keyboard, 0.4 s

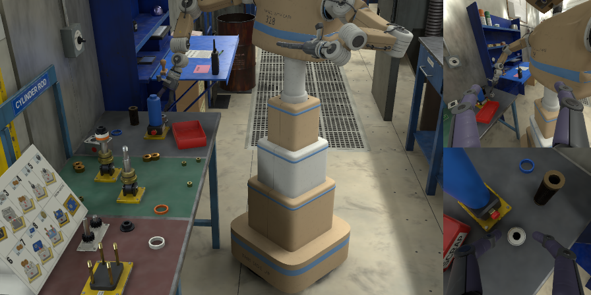R -315 931 2248, -41 86 -29, -58 0 81, 54, tips 0 -36 146, 0 35 146. L 262 528 1858, -45 7 89, 89 6 45, 126, tips 0 75 146, 0 -74 147. Base. Camera 1013, -1 46 89, 100 3 0

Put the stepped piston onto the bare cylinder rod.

R> f39 k1 x20 thumb 0 12 0 index 0 -12 0
